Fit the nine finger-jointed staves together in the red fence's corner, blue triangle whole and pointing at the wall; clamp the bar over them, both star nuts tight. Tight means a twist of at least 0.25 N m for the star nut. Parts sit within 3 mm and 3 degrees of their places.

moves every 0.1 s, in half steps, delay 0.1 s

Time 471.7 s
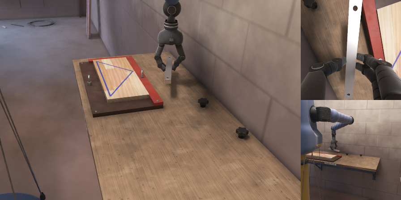C528 R525640585500600501401500513022t500478675i515522677m485522678e505520483

R380498498499568504500e499534489
R380496498499568504500t500524490i500481493m500480492e498532499
R380496498499566502500e497526508
R384496499499564502500e498492518
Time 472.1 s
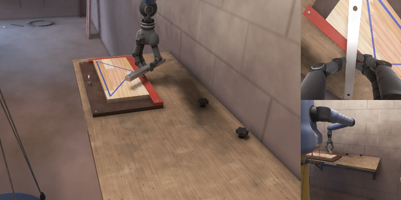C528 R499640584500600501420499560022t500478675i515522677m485522678e505526479

R389496499499562502500e498456531
R404494497499554502500t500523490i500482493e497444533
R421496497499544502500e496464530
R444494498499532502500t500522491m500481493
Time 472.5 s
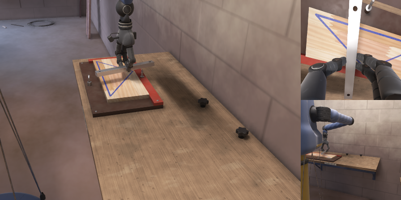C528 R476640583501600501455499589022t500478676i515522677m485522678e505520484

R462496500499522502500e497466520
R481496500e499462515
Re501480503
hold
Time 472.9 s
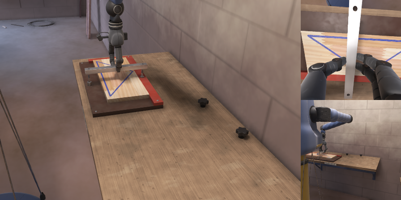C528 R468640582500600501471499596022t500477676i515522677m485522678e504514489

hold
R497496501
R495500503499500502500
R494504504499498504500
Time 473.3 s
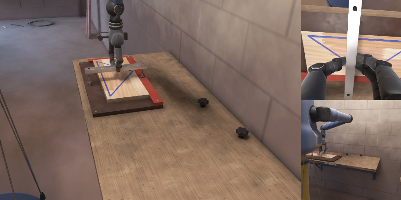C528 R468640582500600501471499596022t500477676i515522677m485522678e504513489

R495506503
R496506501
R497506501
R497506501
